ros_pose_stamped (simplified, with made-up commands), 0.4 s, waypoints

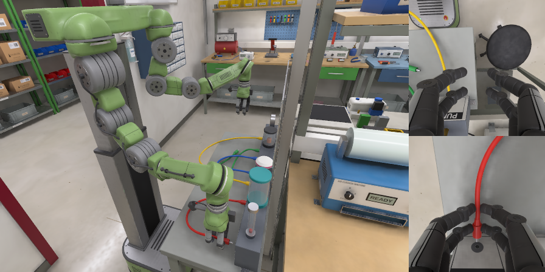R 502 -321 46, 0 0 -100, -4 100 0, 3, tips 19 -7 147, 18 12 147, -18 12 145, -18 -12 145. L 417 421 150, 0 0 -100, 6 100 0, 31, tips 19 24 147, 18 -23 147, -18 -23 147, -18 24 147. Base. Camera 636 -713 681, -33 79 -52, 93 35 -5
right_pose: {position: {x: 0.5017, y: -0.3211, z: 0.0459}, orientation: {x: -0.022, y: 1.000, z: 0.000, w: 0.002}}
right_gripper: {position: 0.0032}
right_thumb: {thumb_x: 0.0191, thumb_y: -0.0074, thumb_z: 0.1470}
right_index: {index_x: 0.0184, index_y: 0.0118, index_z: 0.1469}
right_middle: {middle_x: -0.0184, middle_y: 0.0124, middle_z: 0.1451}
right_ring: {ring_x: -0.0184, ring_y: -0.0124, ring_z: 0.1454}
left_pose: {position: {x: 0.4173, y: 0.4214, z: 0.1497}, orientation: {x: -0.031, y: -1.000, z: 0.001, w: 0.001}}
left_gripper: {position: 0.0311}
left_thumb: {thumb_x: 0.0188, thumb_y: 0.0236, thumb_z: 0.1465}
left_index: {index_x: 0.0184, index_y: -0.0235, index_z: 0.1467}
left_middle: {middle_x: -0.0184, middle_y: -0.0231, middle_z: 0.1466}
left_ring: {ring_x: -0.0184, ring_y: 0.0235, ring_z: 0.1467}
base: {forward: 0.0000, left: 0.0000, turn_left: 0.000}

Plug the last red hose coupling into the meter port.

right_pose: {position: {x: 0.5161, y: -0.3212, z: 0.0461}, orientation: {x: -0.033, y: 0.999, z: 0.000, w: 0.000}}
right_gripper: {position: 0.0000}
right_thumb: {thumb_x: 0.0180, thumb_y: 0.0320, thumb_z: 0.1163}
right_index: {index_x: 0.0184, index_y: -0.0411, index_z: 0.1009}
right_middle: {middle_x: -0.0184, middle_y: -0.0362, middle_z: 0.1053}
right_ring: {ring_x: -0.0184, ring_y: 0.0369, ring_z: 0.1040}
left_pose: {position: {x: 0.4173, y: 0.4216, z: 0.1496}, orientation: {x: -0.031, y: -1.000, z: 0.001, w: 0.001}}
left_gripper: {position: 0.0307}
left_thumb: {thumb_x: 0.0188, thumb_y: 0.0238, thumb_z: 0.1468}
left_index: {index_x: 0.0184, index_y: -0.0241, index_z: 0.1469}
left_middle: {middle_x: -0.0184, middle_y: -0.0228, middle_z: 0.1465}
left_ring: {ring_x: -0.0184, ring_y: 0.0239, ring_z: 0.1469}
